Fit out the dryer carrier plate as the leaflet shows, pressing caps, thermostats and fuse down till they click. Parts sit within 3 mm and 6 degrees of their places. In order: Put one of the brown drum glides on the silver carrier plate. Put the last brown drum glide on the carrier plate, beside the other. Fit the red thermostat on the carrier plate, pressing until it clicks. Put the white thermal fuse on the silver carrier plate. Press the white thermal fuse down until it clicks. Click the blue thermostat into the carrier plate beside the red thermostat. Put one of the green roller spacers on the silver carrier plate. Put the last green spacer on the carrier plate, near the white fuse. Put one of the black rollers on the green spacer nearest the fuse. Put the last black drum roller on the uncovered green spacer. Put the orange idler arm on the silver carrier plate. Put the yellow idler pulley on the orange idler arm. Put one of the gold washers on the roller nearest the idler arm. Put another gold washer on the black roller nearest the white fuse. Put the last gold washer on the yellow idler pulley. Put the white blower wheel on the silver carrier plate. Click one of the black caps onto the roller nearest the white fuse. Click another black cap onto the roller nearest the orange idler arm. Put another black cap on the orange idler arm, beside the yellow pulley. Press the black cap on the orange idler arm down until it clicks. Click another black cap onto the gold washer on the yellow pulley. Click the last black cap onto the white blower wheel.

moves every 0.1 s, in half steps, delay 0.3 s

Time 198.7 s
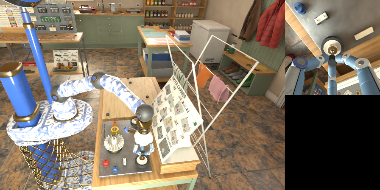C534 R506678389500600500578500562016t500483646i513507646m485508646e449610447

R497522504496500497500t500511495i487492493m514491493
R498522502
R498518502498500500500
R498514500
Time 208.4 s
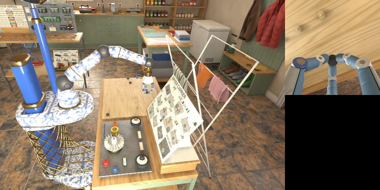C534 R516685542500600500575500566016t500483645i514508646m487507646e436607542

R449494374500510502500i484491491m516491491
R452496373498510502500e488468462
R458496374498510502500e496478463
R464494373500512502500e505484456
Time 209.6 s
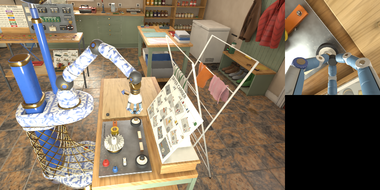C534 R494679467500600500587500549016t500483646i514508645m487507646e433590516

R500500500498500500500
hold
hold
R504502501500500502500
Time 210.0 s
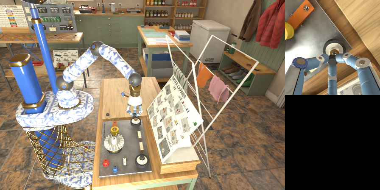C534 R494678463500600501588500548016t500483646i514508645m487507646e434591512

R508506501497500506500
R512510502497500508500
R512512504497500508500
R508514501
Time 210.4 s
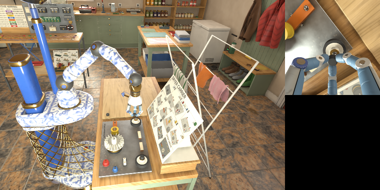C534 R495679463499600500588501548016t500483646i514508645m487507646e435591512

R504516501500500502500
R500518500
R500518500
R500516500
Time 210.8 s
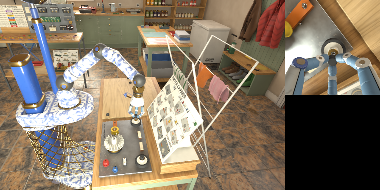C534 R496682463494600498588506548016t500483645i514508645m487507646e438595513

R500514498
R500508500
hold
hold
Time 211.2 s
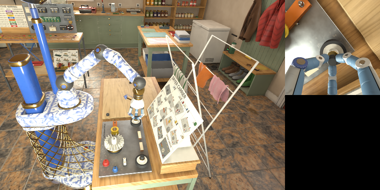C534 R497686463494600498588506548016t500483645i514508645m487507646e439597512

hold
R500504500t500518490i478487485m521487486
R500510500t500520488i476486483m523486483
R500512498m524486483
R500512498i475485483
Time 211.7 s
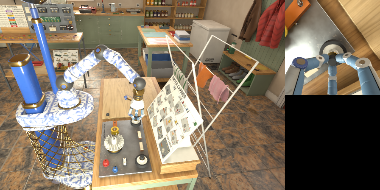C534 R497686463494600498588506548016t500483645i514508645m487507646e440597513

R500516500t500521488i474484481m525485482
R500518500i473484480m526485481
R500516500t500522487i472483479m527484480
R500516500i471484478m528484478
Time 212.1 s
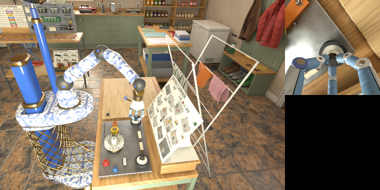C534 R497688463494600498588506548015t500484645i514508645m488507645e440598512

hold
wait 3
R500508500
R500502500t500517491i477487485m521487485
R500500500t500506497i492495496m508495496
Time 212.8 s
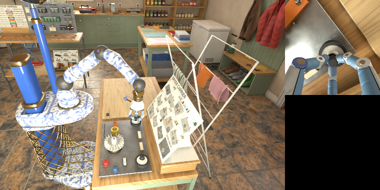C534 R497688463495600498588506548014t500484644i514508645m488507644e440598512

Rt500499500i500499500m500499500
Rt500499500i501500500m499500500
Rt500499500i501501500
Rt500499500i501501500m499501500
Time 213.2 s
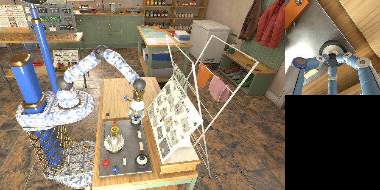C534 R497688463494600498588506548018t500483645i515508645m487508645e440598512

Rm500500499
Rt500499499
R500498500m500500499
R500484500
R497470506500498500500
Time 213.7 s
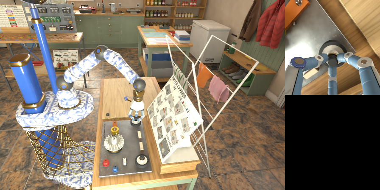C534 R497688463494600498588506548021t500481645i517509646m486508645e440598512

R491468531500494500500t500501500e480480525
R484474562500488500500t500499501i502501500m497502501e469472542
R474484597500482500500t500497502m495503502e455464553
R467492616502480500500i503502501e444460558
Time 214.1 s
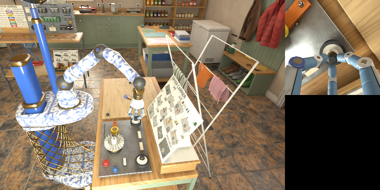C534 R496684464494600498587506549021t500481644i517510646m486508644e439596512

R467500628502478500500t500497502m496502502e444466558
R471504631502478500500t500498501m498501501e447474552
R475506630502478500500e450480549
R477506630502478500500e455486543
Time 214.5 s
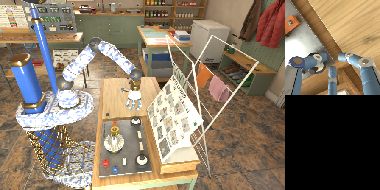C534 R491681485496600498580505560027t500478646i519511646m482511646e430589523

R477508630502478500500e459492542
R479508628502478500500e463496541
R479508628502476500500e469500540
R481510631502476500500e474506538
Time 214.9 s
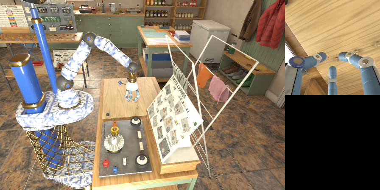C534 R486683513496600498569504572030t500477647i520511646m480511647e419584534

R481510631502478500500e476510539
R481510631502478498500e479514539
R481508631502478498500e481518542
R481510629502478498500e485524542
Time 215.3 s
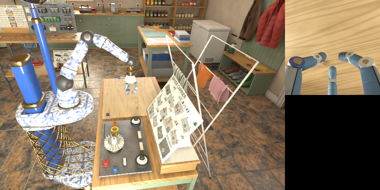C534 R482685541497600497556504583030t500477647i520511647m480511647e412584543

R481510629504478501500e489528543
R483510629504478499500
R483508631502478498500
R483508631502478498500
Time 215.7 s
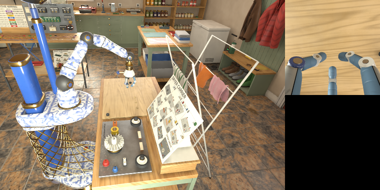C534 R479687568498600498542503591030t500477647i520511647m480511647e408588552

R483510629502478498500
R484510627504478499500e505556545
R485508619504478499500m499500500
R487508603502482498500
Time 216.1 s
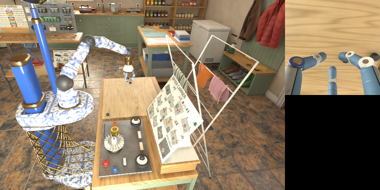C534 R474689600499600498525502597030t500477647i520511647m480511647e407599563

R492506572502488498500
R495502544502492498500
R499500520
hold
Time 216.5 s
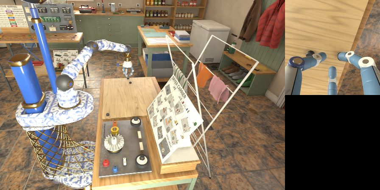C534 R471691620499600499513501599031t500477647i520511647m480511647e409609570

R502500500502500500500
hold
hold
R504508501
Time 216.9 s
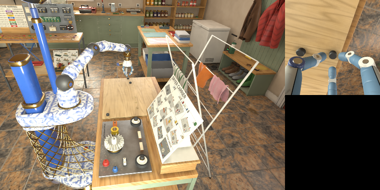C534 R471691624500600499511501599031t500477647i520511647m480511647e410613572

R506518503
R507530505
R507538505
R504534503
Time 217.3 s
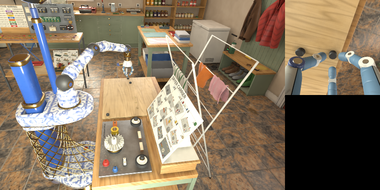C534 R472692624500600500511500599031t500477647i520511647m480511647e411613571

R502522500t500503500i498499500m503499500
R500510500t500505500i496498500m504498500
Rt500505500m504498500
Rt500505500i496498500m504497500
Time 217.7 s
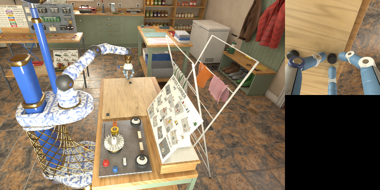C534 R473699625500600500511500599031t500477647i520511647m480511647e413618573

Rt500503499i496498499m504498499
Rt500509496i489493494m512493494
R500496498t500514492i482489489m518490489
R501482496t500513494i484490491m516491491
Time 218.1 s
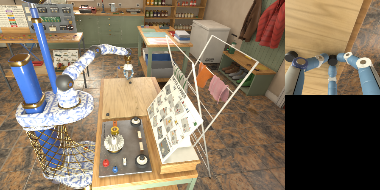C534 R473700625500600500511500599021t500482647i516510647m484509647e413618573

R500468488t500512495i485491492
R497462455t500512494i485491491m516491491
R493462418500502500500e466422472
R492468389i486491492m515492492e464412462
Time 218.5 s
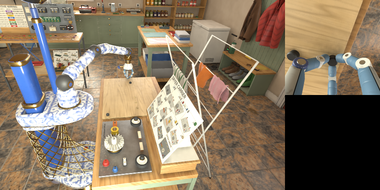C534 R473698624500600500511500599016t500484646i514508645m486508646e412617572

R490480375t500511495e469416452
R491488369498502502500e478426448
R491492369498502502500e484436447
R491494369498502502500e489444445
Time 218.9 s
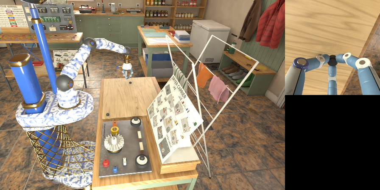C534 R471691607500600501512499599016t500484646i514508645m486508646e407603567

R491496367498502502500i487492493m514493493e491450444
R491498367e495456444
R493498369498502500500e497460445
R493496369t500510495i488492493e499466443
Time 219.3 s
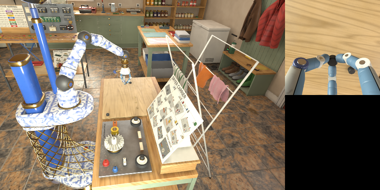C534 R469689579500600501513499599016t500484646i514508645m486508646e403588555

R493496369498502502500e501470443
R493496369498502502500m513493493e503476446
R493498369e504478448
R493498369498502500500e506482450
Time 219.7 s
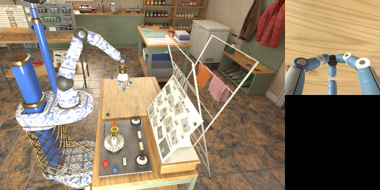C534 R468689552500600501514499599017t500484646i514508646m486508646e402579542

R493496369498504500500e508486453
R493496369
R493496369
R494498371498502500500
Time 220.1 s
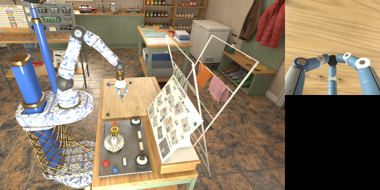C534 R466688524500600501516499599017t500484646i514508646m486508646e402574531

R494498371
R494496371498504500500e530506466
R494496371e534510467
R495498384e534512467
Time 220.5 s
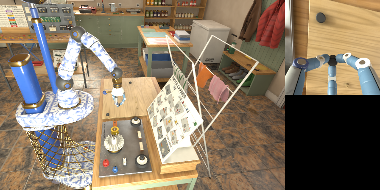C534 R464688497500600501518499598017t500484646i514508646m486508646e405572520

R496498398498502500500
R498498427
R497498455
R499498480
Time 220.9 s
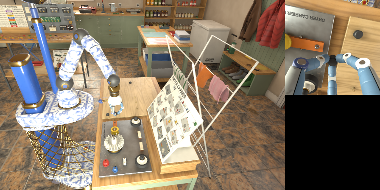C534 R462687471500600501519499598017t500484646i514508646m486508646e411574512

hold
hold
R500500502
hold
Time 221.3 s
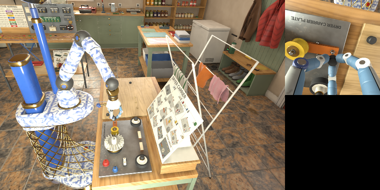C534 R462687462500600500520500598017t500484646i514508646m486508646e414575508

hold
hold
R500500502i489491494
hold
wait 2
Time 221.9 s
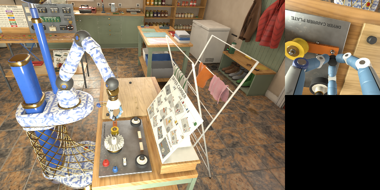C534 R462687463500600500520500598017t500484646i514508646m486508646e414575508

R498514500498500502500
R498530500494500501500
R500534502
R500528500496500499500
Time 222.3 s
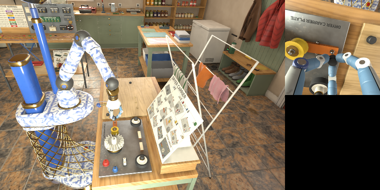C534 R462687463500600500520500598017t500484646i514508646m486508646e414575508

R498522500
R500516502
R500510502i487493493m512494494
Rt500512494i486493492m512493494
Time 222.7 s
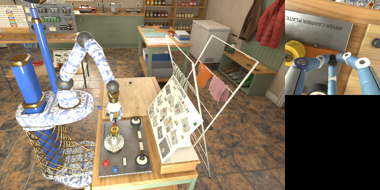C534 R461694463499600496520504598017t500484646i515508646m486508646e418577509

R498502500
Rm514492492
Rt500509496i491493495m511494494
Rt500503499i497498499m504498498
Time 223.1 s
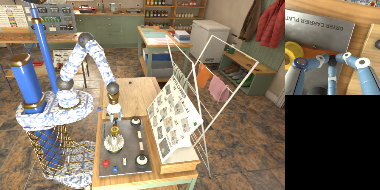C534 R462695463500600496520504598017t500484646i514508646m486508645e419578509

Rt500499500i501500500m500501500
Rt500498500m499501500
Rt500498500i502501500m499501500
Rt500498500i502501500m499501500
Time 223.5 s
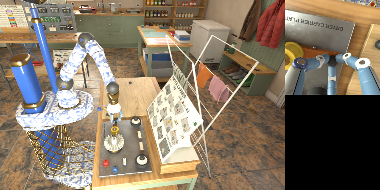C534 R461695463500600496520504598017t500484646i514508645m485508646e419578509

Rt500496500i504502500m497502500
Rt500497500m497502499
hold
Rt500498500i502501500m499501500
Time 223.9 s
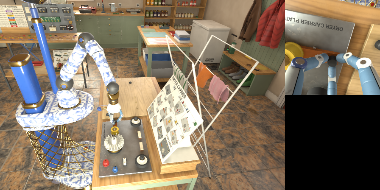C534 R461695463500600496520504598022t500481646i515510646m483509646e419578509

R500498500i502501501m499501501
R500488500
R498480500t500499501
R490478496502500500500
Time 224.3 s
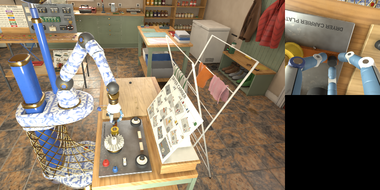C534 R461695463500600496520504598029t500478646i519511646m480511646e419578509

R481480491504500501500i501500500
R475492490506500499500
R477504492506500499500
R487512494e507504497
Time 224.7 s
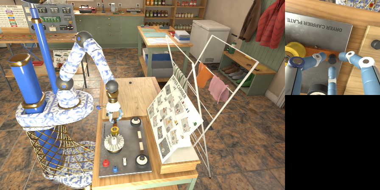C534 R460692462500600497520503598031t500476647i520512647m479512646e416576509

R494514497
R500514500
R498516500m499501501
R498514500
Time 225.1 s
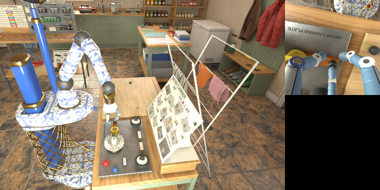C534 R456692461500600500520500598031t500476647i521512647m480511646e415576506

Rm498501503
hold
hold
R498506500m498502504
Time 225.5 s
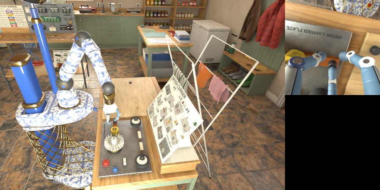C534 R456693461501600500519499598031t500476647i521512647m480511644e415576506

R498500500
R498490500m497502504
R497480504499502504500m498502503
R491478519500510502500m500500501
R483482540500520502500m502499498
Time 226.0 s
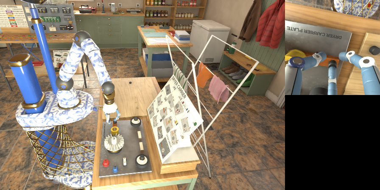C534 R456692461501600501520499598032t500476647i521512647m480512647e415575506

R470494570500532502500
R461504591500542502500e442478533
R459510591500542500500e445482528
R463510577500536500500e454486519
